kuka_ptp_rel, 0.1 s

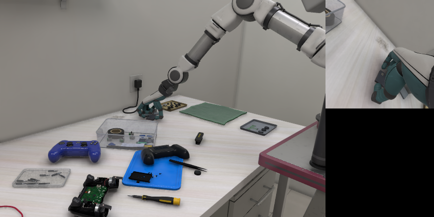R joints -3 56 16 91 -12 -1 -10, 960 115 1, 0 0 -100, 86 51 0, 27, tips 16 17 107, 16 76 108, 6 43 74, -10 40 66. Camera 69 891 427, 69 -66 -30, -68 -73 4

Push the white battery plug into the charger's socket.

PTP_REL {A1 0.19, A2 -0.54, A3 0.19, A4 0.19, A5 0.00, A6 0.38, A7 0.00}
GRIP(27.9)
